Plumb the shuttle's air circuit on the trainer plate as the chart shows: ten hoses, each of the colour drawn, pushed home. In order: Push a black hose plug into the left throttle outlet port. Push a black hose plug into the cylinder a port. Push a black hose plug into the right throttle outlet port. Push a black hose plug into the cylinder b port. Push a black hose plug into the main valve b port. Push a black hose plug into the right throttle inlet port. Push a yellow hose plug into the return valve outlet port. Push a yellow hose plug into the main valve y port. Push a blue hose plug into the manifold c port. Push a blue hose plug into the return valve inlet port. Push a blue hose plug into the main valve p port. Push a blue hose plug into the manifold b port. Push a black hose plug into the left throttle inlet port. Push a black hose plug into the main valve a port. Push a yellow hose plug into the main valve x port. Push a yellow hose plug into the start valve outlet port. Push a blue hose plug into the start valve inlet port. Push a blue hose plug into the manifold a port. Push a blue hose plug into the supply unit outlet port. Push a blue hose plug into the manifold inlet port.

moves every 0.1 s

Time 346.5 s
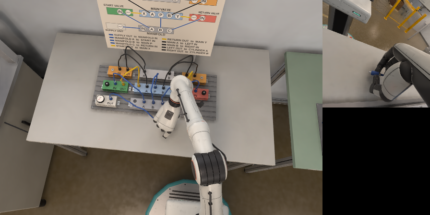C571 R509804324499600501451501413000t525553653i526581655m509562591r486558581l469559573e536695262

R484475490505506499500
R470476483510510498500
R460480478514514498500m500501499r500502499
R456482479518516500500
R458483484520517502500
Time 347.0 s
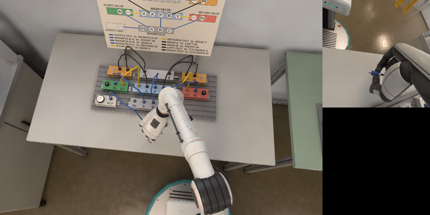C571 R491793317505597522434520427000t525553653i526581655m509564589r486561580l469559572e533679241

R462485490520517504500
R465487494521516506500
R469489500521516508500
R473490506520516509500
R476492513520516510500
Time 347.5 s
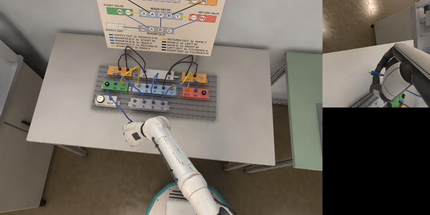C571 R473786318510584554414534463000t525553653i526581655m509564589r486561579l469559572e536671219

R478494519520516510500
R483496524519516509500
R485497529518517509500
R487498534518518509500
R490499538518519509500
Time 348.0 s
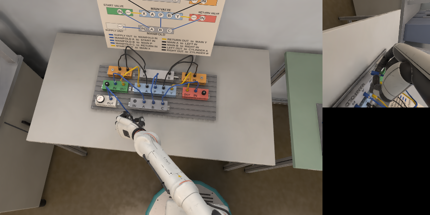C571 R464784334519564575403524504000t525553653i526581655m509564589r486561579l469559572e532671219

R493499541518520508500
R494500544518520507500
R497503541516517506500
R500503536514514505500
R502502527511511504500
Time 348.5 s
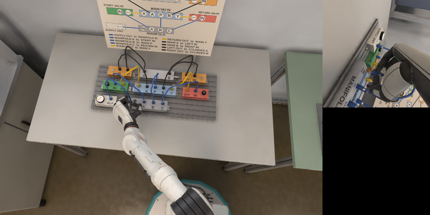C571 R463784356540546580409506542000t525553653i526581655m509564589r486561579l469559572e518680233

R502502518508507503500
R501501509
R501500503502501500500
hold
hold
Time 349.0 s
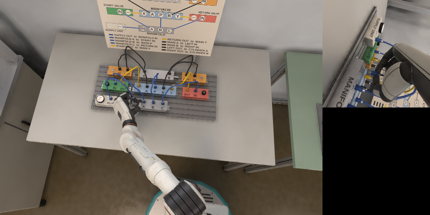C571 R464785361544541580413500548000t525553653i526581655m509564589r486561579l469559572e514683237

hold
R502502501500500502500
R504505502500500505500
R504506502500499505500
R503505502500499504500
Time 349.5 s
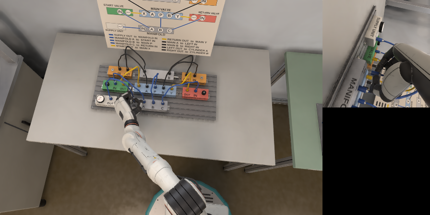C571 R465787362542543580412496548000t525553653i526581655m509564589r486561579l469559572e515684238

R502504501
R501505500
R501505499
R501505499
R502504499
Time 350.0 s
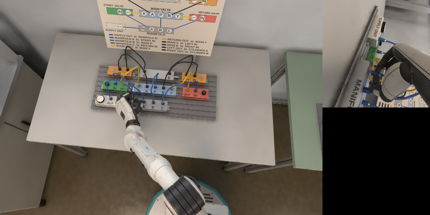C571 R465790363541544580412494548000t524553653i526581655m509564589r486561579l469559572e514685240

R502505498
R503506498
R504508498
R505510498
R505511498
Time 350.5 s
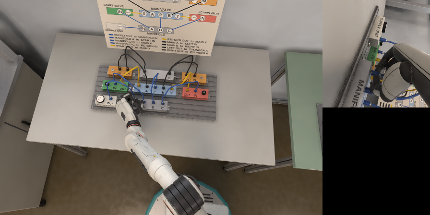C571 R465791362540544580412493548000t524554652i526581655m509564589r486561579l469559572e514686241

R505512497
R505514497
R505511498500500499500
hold
hold
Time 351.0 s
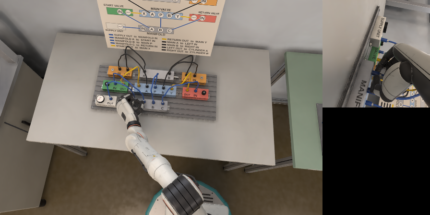C571 R465793362540544580412492548000t523554652i526582655m509564589r486561579l469559572e513686241

hold
R503506498
R502502499500500499500
R502500499
R501498499501500500500
R501497499
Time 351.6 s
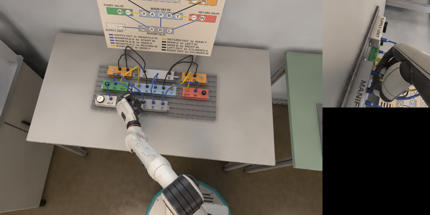C571 R465792362540544580413492548000t524554652i526581655m509564589r486561579l469559572e513686241

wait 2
Rt502515493i503484492
Rt500505498i501494498
Rt500499500i500500501
Rt500499500i500501500
Rt500499499i500501499
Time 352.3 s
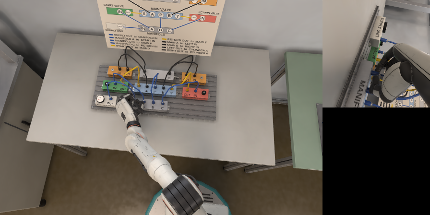C571 R465792362540544580413492548001t525551653i526583657m509564589r486561579l469559572e513686241

Rt500498500i500502499
Rt500497499i500502499
Ri500502500
Rt500499500m500499502r500499501l500499501
Rt500499501i500502500m500499507r500496504l501498505
R500499498t500498502m500497511r500497509l500498504
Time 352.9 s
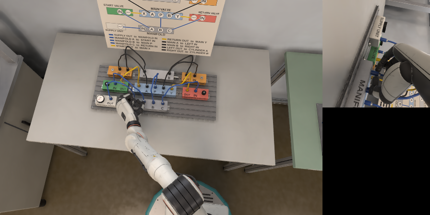C571 R465792362540544580413492548005t525548652i526586656m509563591r486559581l469558574e513686241

R497494491i500501501m500498511r500498508l501498508
R493488483m500500508l500499505
R490485477500499499500t500499501m500500503r500500503l500500504
R489486474500499498500i499500500m500500503r500500503l500500502
R492487466501496493500r500500503l501500502
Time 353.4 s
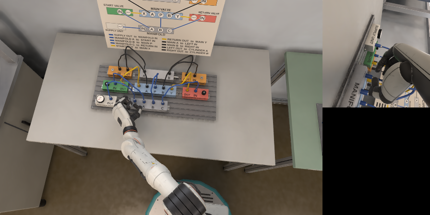C571 R461787353540543581412493547007t524546655i525587657m509561603r486557590l469557581e514682234

R498487460502492487500r500500503l501500502
R510480459503491485500l501500502
R521471462502491485500l501499502
R528465466502491486500
R531464468503492488500
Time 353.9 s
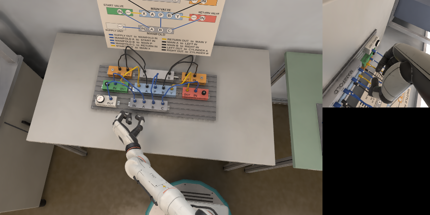C571 R467773333534529589406515531007t524546655i525588657m509561605r486557593l470556585e528671216

R530468472503494490500
R527472476503495491500
R523478482502497492500
R518485486502498494500
R510492493m500501501
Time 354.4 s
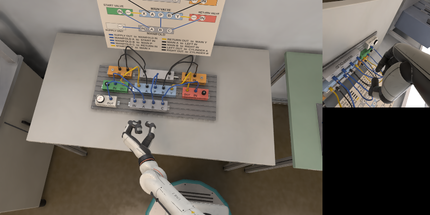C571 R479759321528519594407528522007t524546655i525588657m509561605r486557594l470555585e548668197

hold
R502500501
hold
hold
hold
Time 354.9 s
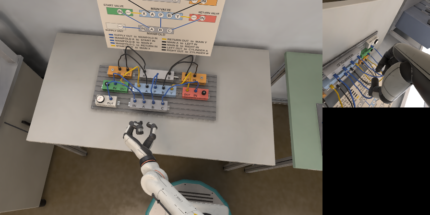C571 R480759320529519594407529523008t524546655i525588657m509562605r486557594l470555585e549668197

hold
R501499501
hold
hold
hold
hold
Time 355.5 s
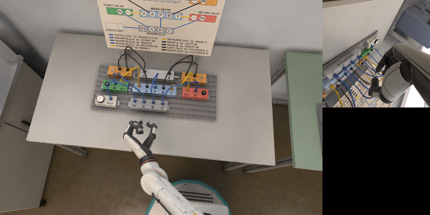C571 R480759321529519594407529523008t524546655i525588657m509562605r486557594l470555585e548668197

hold
hold
hold
hold
hold
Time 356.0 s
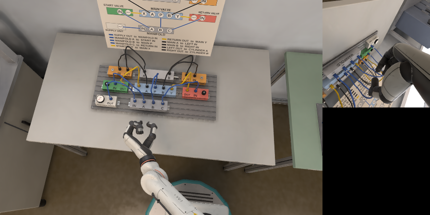C571 R480759321529519594407529523008t524546655i525588657m509562605r486557594l470555585e548668197

done
